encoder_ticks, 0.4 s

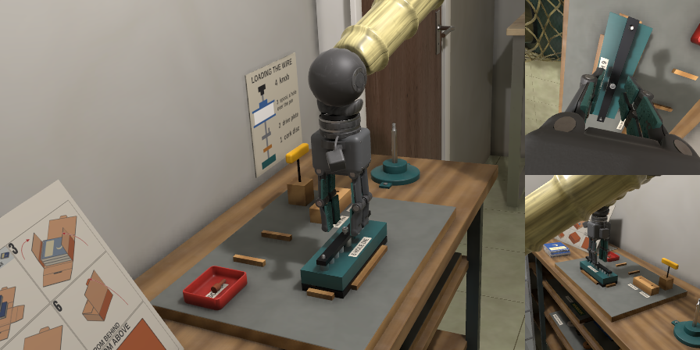R joints 131 29 60 120 -61 -68 -15, 582 -18 109, 0 0 -100, 100 0 0, 36. Torso joints 519. Base. Camera 191 883 568, 48 -80 -36, -87 -48 -10
3543,2378,2728,3411,1353,1275,1882,36,519,0,0,2048

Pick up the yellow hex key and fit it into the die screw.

3587,2409,2706,3360,1402,1229,1964,96,519,0,0,2048
